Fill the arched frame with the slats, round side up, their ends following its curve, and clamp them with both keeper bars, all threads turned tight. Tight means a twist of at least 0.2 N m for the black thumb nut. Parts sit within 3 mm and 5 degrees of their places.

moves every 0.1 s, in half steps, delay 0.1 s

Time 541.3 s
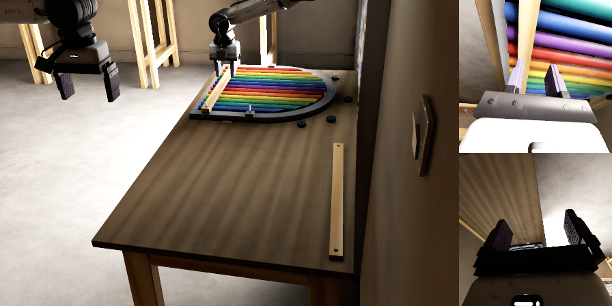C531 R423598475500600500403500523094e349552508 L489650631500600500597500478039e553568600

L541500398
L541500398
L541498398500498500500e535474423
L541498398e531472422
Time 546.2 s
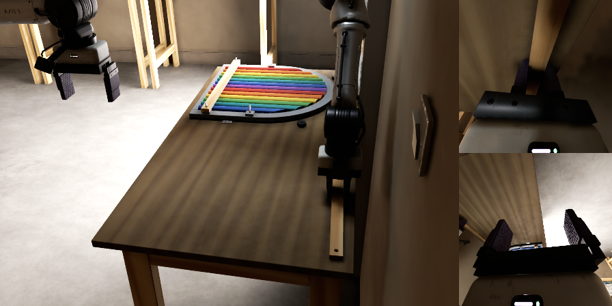C531 R423598475500600500403500523094e349552508 L556669481500600500598500480025e560559532

hold
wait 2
L500478500
L499452502
L501426509
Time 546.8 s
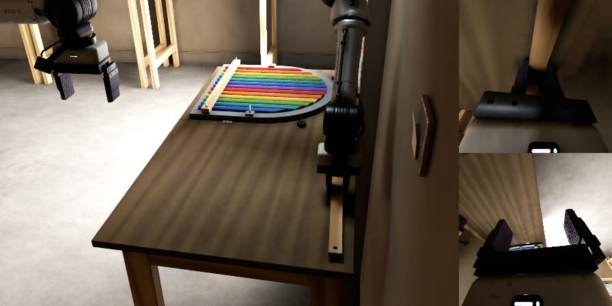C531 R423598475500600500403500523094e349552508 L555666481500600500598500480025e561558532

L497414522
L487434555
L478468588
L474492607
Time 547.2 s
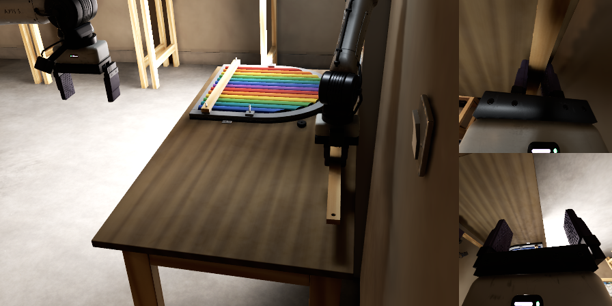C531 R424598475500600500403500523094e349552508 L554651489501600500598499480025e570542536

L474498609
L476498608
L477500606
L476500608
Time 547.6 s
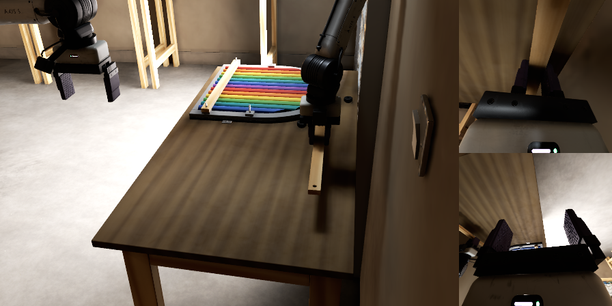C531 R423598475500600500403500523094e349552508 L548650513500600500598499480025e574532541

L474500607
L475500605500502500500
L475500605
L476500608
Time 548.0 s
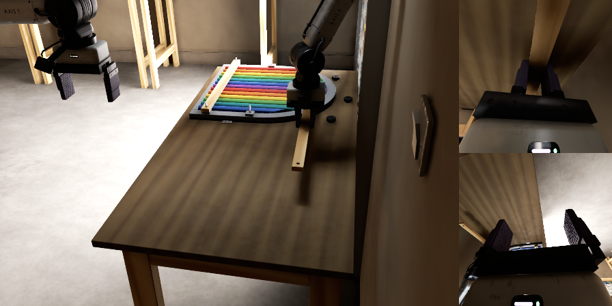C531 R423598475500600500403500523094e349552508 L542650536500600500598500479025e575530544

L476500608
L475500605
L475500605
L475500605
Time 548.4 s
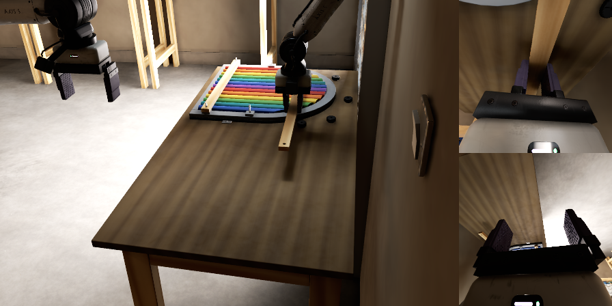C531 R423598475500600500403500523094e349552508 L536650560500600500598500479025e576532549

L476500608
L477500606502502501500e495532541
L475500605e494532544
L475500605e492534552
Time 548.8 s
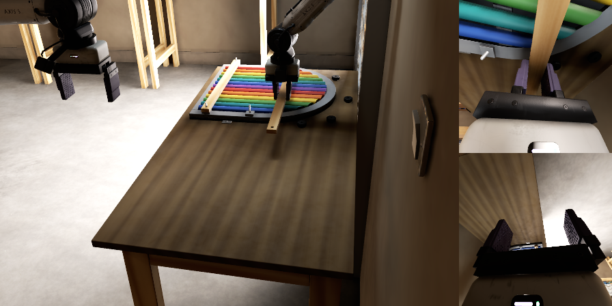C531 R423598475500600500403500523094e349552508 L531650583500600500598500478025e575539558

L476500608e489534560
L477500606e486532563
L477498606e483530566
L474498607e480530569
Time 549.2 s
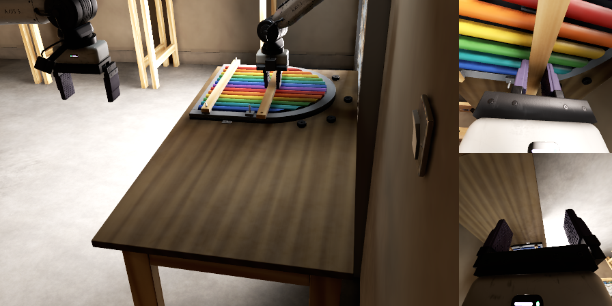C531 R423598475500600500403500523094e349552508 L525650607500600500598500478025e573546570

L475500605500502500500e478528570
L478500596e477522564
L482502582e476520555
L488514557
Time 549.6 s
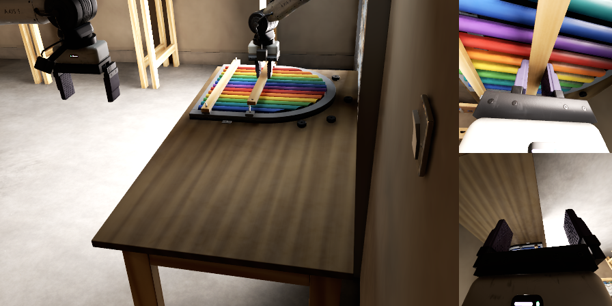C531 R423598475500600500403500523094e349552508 L520650629500600500597500477025e568552585

L492524531
L497518510
L499506502
hold
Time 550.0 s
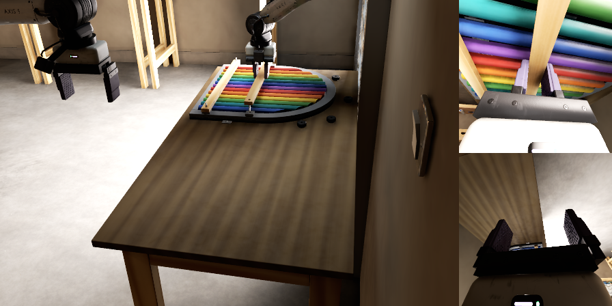C531 R423598475500600500403500523094e349552508 L518654635500600500597500477025e564556592

hold
hold
L501502498
L499504496
L499506496
